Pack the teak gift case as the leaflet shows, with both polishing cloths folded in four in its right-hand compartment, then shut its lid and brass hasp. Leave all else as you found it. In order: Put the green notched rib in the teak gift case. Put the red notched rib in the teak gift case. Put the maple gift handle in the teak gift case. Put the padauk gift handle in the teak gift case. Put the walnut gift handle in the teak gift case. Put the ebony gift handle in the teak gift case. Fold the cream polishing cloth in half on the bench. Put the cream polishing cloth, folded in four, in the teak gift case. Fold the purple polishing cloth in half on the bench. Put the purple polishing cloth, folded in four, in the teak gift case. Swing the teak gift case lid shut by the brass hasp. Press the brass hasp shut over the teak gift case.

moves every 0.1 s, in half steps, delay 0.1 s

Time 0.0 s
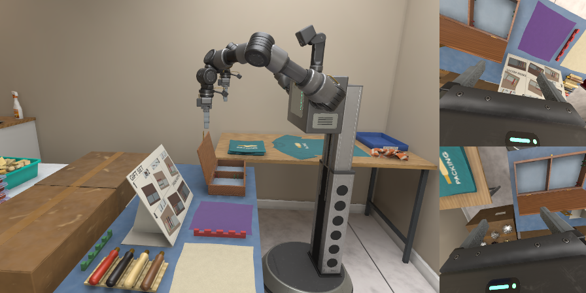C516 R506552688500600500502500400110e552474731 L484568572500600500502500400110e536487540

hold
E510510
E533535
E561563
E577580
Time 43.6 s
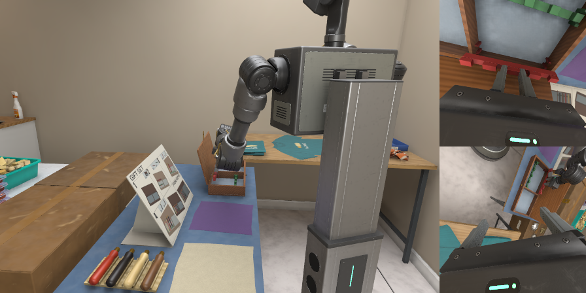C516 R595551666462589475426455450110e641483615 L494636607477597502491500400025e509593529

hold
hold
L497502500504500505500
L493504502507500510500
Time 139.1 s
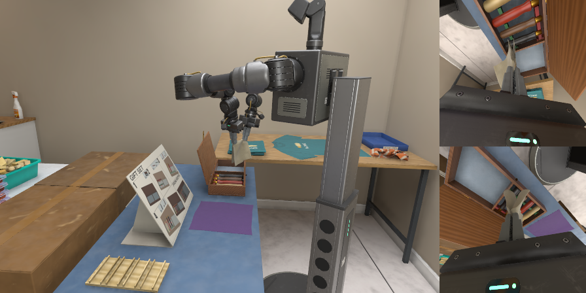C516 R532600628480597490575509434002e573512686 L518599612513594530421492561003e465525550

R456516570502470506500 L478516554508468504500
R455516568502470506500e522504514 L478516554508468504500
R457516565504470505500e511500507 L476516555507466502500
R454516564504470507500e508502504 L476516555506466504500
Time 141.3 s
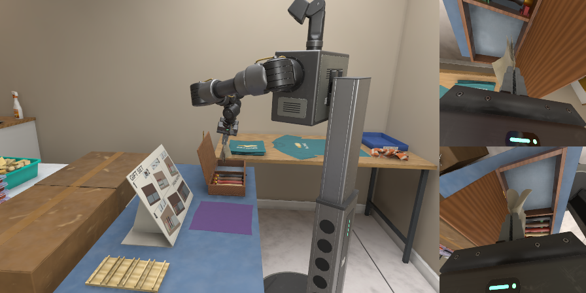C516 R507609665478596480597519487002e577516689 L505609644484590540402482501003e479533569

R492534501501500508500 L490534501501496508500
R485550501501502510500 L485548501501496510500e511522502
R480556503501504510500 L479556501501496510500
R475558502501502508500 L475558502501498508500
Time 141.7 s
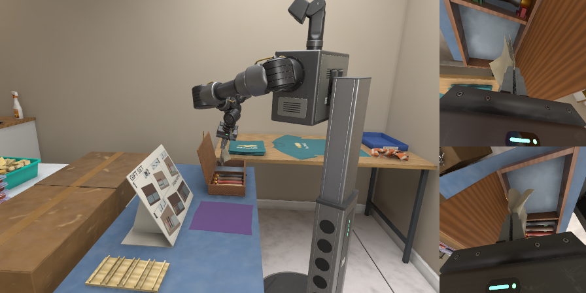C516 R504617666473594481596524486002e577521688 L503617644478589540403477498003e481536569

R477554501501502508500 L479554501500498506500
R496550499501500504500 L497550499
R518548498502500499500 L520548497501500497500
R537546498500498494500 L537546496499504492500
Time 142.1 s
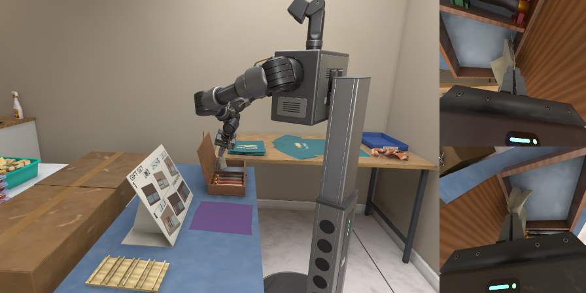C516 R502629666470594482595528486002e576530685 L500628644474588539404474497003e483542569

R547546497498498488500 L545544495500506487500e513526500
R550544498499496484500e496514493 L549546496499506485500
R547544497498496482500e490512489 L547546495499506484500
R549546494500496481500 L549546494498508482500
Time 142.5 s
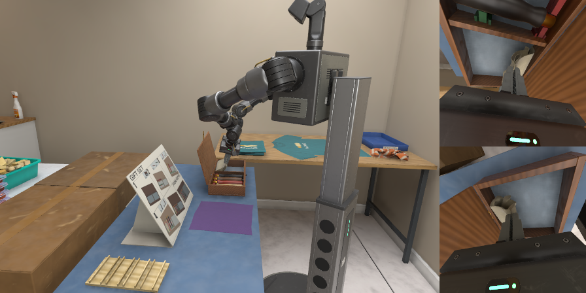C516 R512638665479596480597519488002e577535684 L510638643484590540402482501003e486548569

R551548493500496481500 L549546494498508482500
R551546495500496481500 L553548495498508482500
R552546497498496482500 L551546495501508483500
R546540497499496484500 L543538496501506485500
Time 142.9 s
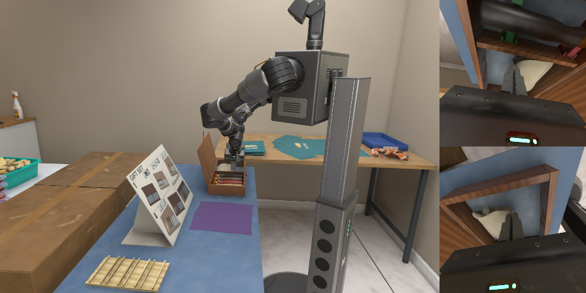C516 R522649664493598479599505490002e575539681 L520648642499592539400496507003e490556568

R533528497499496485500 L535528497500504487500
R518516498 L520516497
L508504497499502498500
hold
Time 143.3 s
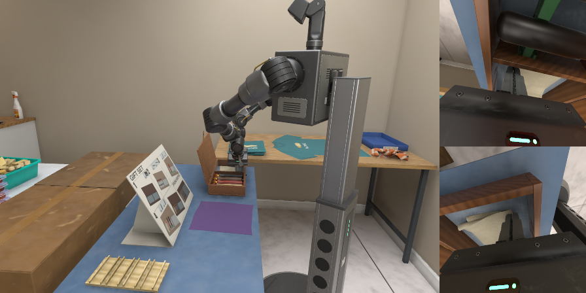C516 R528654664501598478600497492002e573543678 L526653642506592539400503509003e493560567

hold
hold
R500500500500500500518 L498502501500500500518
hold
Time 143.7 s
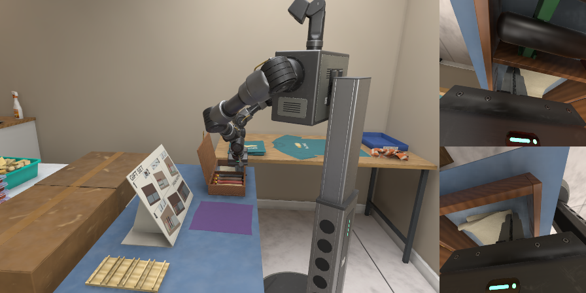C516 R528654664501598478600497492002e573543678 L526653642506592539401503510003e493560567

hold
hold
hold
L502498499
R500498500 L502496499
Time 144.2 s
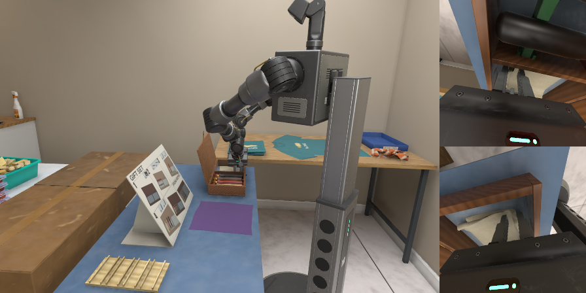C516 R528654664501598478600497492020e573543678 L526654642506592539401503510021e493560567

R500484500 L500484500
R500468500501500502500 L500468500501498502500e487478504
R501448504499502504500 L499448496
R503434508499502504500 L498434488499500504500
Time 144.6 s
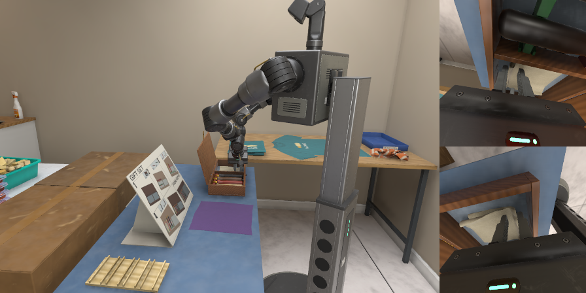C516 R528652664501598478600497492020e574541680 L526651642506592539400502509021e492558567

R504424511499504503500 L495426472499502503500
R507424508498508501500 L496426451496506501500
R523442482498518501500e537462534 L496444425492516503500e451460474
R540462450498526501500 L503462410489526504500e455462473
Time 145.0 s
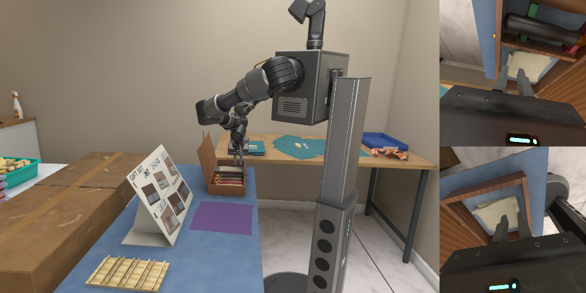C516 R529636666497597478599500489020e580531688 L526635636504592538401500511021e484551564

R555474431498530501500 L508476404486532503500e463470472
R558478423496532501500 L510480404486534503500e470474472
R558482421496532501500 L509484408485532505500
R557482424496532501500 L507484413487532504500
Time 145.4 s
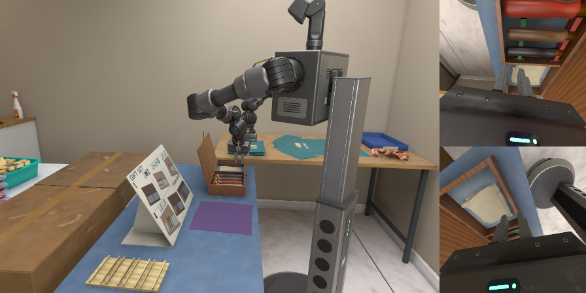C516 R539629653492597478595501468020e590529694 L527629617509595529405499531021e476544558

R551484432498528501500 L504486425489528504500
R543486439498522501500 L503490434489524506500
R532490451498518501500 L502492449491520505500
R524494464498512501500 L501494466494514502500
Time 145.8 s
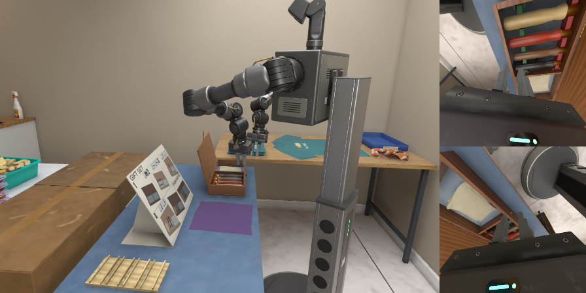C516 R550625638486597479586502449020e595532696 L528626601510598520413499550021e472540555

R513498481498506501500 L501498483496506501500
R504498494
hold
hold
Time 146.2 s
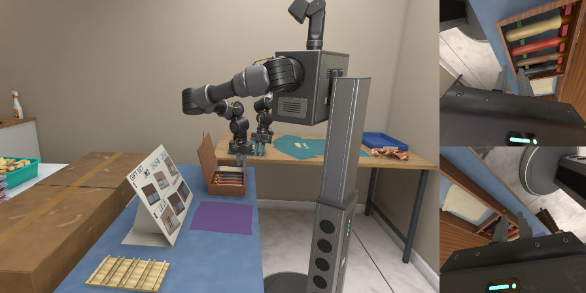C516 R553625633484597479583502444020e596534695 L528625596509598516417499555021e471539554

hold
hold
B500500502
B500500509
B500500520
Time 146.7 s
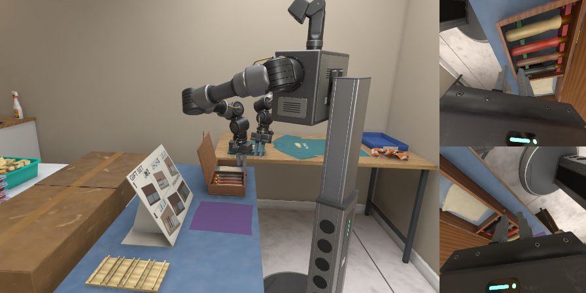C516 R553624634484596479583501444020e596534695 L528625596509598516417499555021e471539554

R497500499 B500500532
R497500497 B500500542
L499500496 B500500551
R499500496 L499498496 B500500558
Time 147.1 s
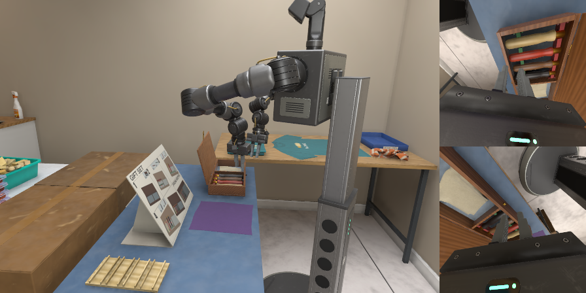C516 R546625629486596478587502452020e583534694 L524625589508598517412499548021e471539543

B500500565
B500500572
L500500498 B500500577
B500500579
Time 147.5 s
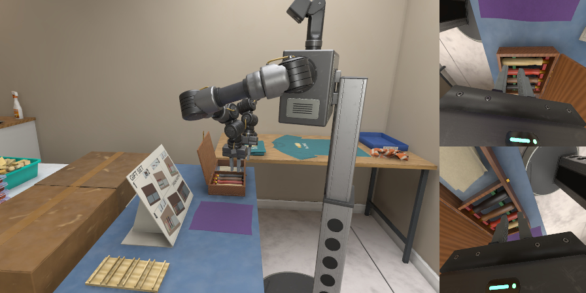C516 R531625616490596475595501469020e555534687 L518625573505598518405499530021e475539518

B500500581
R500498498 B500500580
B500500580
B500500576
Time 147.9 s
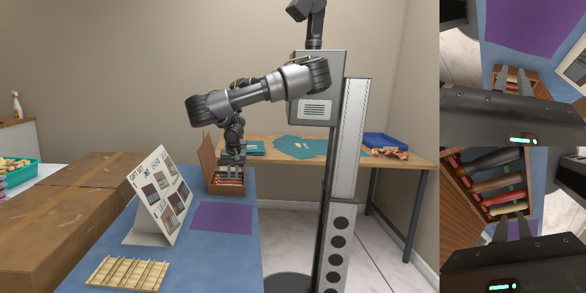C516 R517625597497597474600501493020e524534672 L514625552500598519400499507021e486539488

B500500573
R500500500 B500500566
B500500558
R501500503 B500500550
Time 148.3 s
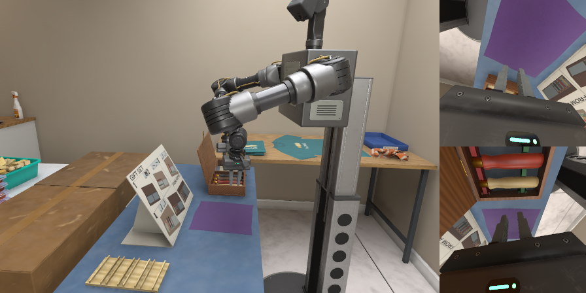C516 R509624577502597474599501514020e499534652 L516625533496598519401499485021e502539464

L501500503 B500500542
B499500532
B499500521
R501500503 L499500502 B500500510
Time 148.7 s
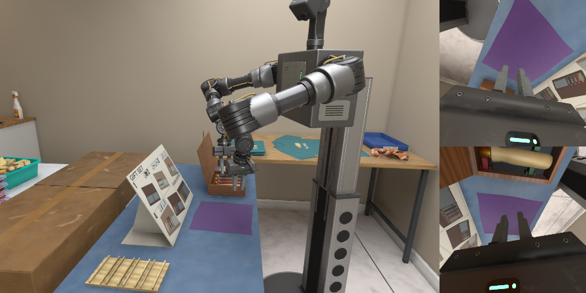C516 R506625565506597474596501527020e487534638 L519625522494598518404499472021e514539452

hold
hold
hold
hold
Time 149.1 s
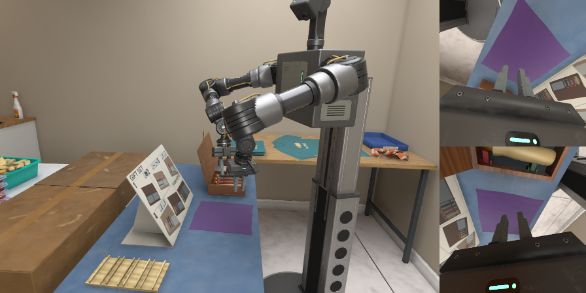C516 R506625564506597475596501529020e485534636 L519625520493598518404499471021e515539450

hold
R500506496500506500500 L491506488498506499500
R499512490500514500514 L480512476494514499514
R500520486501524498500 L466520460489524498500
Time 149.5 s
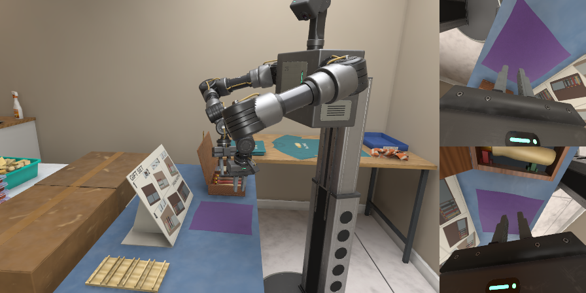C516 R506625563506596474596502527020e486534636 L518625519494598517404499472021e515539450

R501526479501530498500 L453528447488532497500
R502532473503536499500 L442534438483538497500
R503536469503540499500 L436538437482540498500
R506544471501536498500 L442544445484536499500
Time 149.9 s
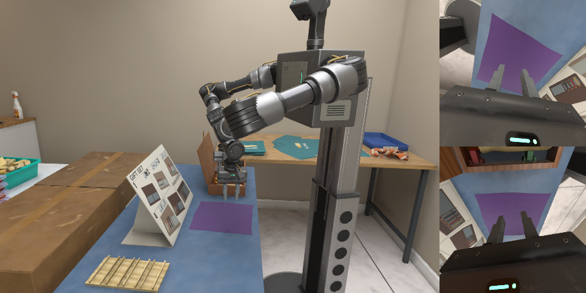C516 R506630559501597475600500506034e486540631 L509631509499600509400499494035e516537448

R506548478500528500500 L454548460488526500500
R505544489 L475544480494514501500
R502536497500504500500e509520494 L493534493e500514512
R501522498 L500522500499502502500
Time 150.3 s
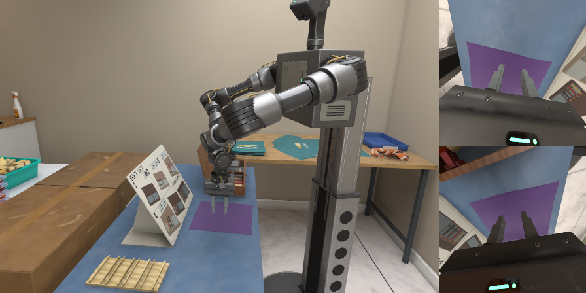C516 R507640554497597476599500486034e488549626 L499641500501600501401501514035e515539451

R500510500 L500510500
hold
hold
hold
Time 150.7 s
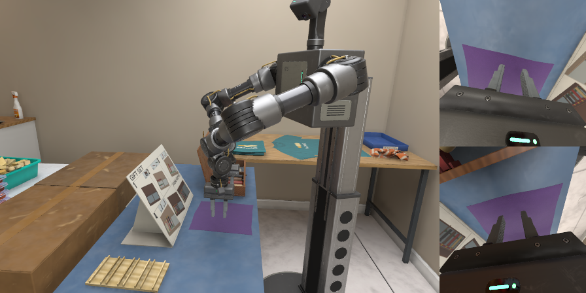C516 R507643554497597476599500486034e489550625 L499644500500600500401500515035e515540452

R500512500 L502512501
R500526500 L502526501500498500500
R499536502 L503538502
R498542503500498500500 L501542503500498500500
